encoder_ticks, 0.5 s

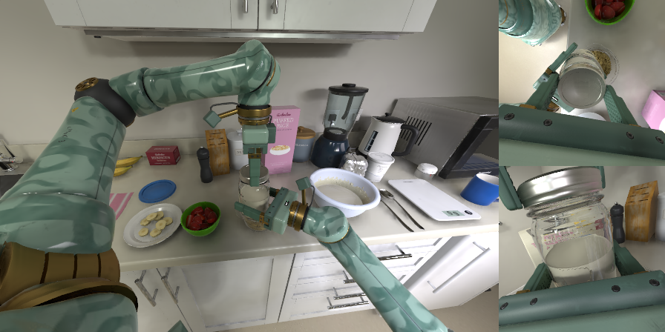R joints 60 -5 -64 78 -79 40 -73, 413 274 144, -16 99 0, 99 16 -1, 80. L joints -47 124 78 112 158 -122 -130, 416 259 231, -1 -2 -100, 75 66 -2, 72. Torso joints 306. Camera 149 57 453, 66 53 -53, 63 -78 0
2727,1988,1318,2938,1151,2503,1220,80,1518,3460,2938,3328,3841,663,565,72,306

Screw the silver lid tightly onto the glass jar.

2725,1987,1320,2938,1154,2506,1213,70,1500,3456,2962,3328,3844,653,466,63,306
